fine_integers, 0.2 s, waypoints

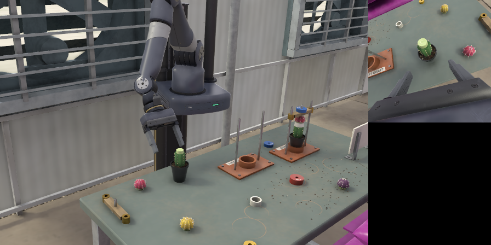R 511 -244 94, 66 15 -74, 23 -97 0, 90. Camera 1603 -618 646, -86 34 -38, 36 93 3
51122,-24355,9442,-28374,-3314,-11019,9000

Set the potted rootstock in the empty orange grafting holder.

54131,-23723,8032,-28371,-3313,-11007,8822
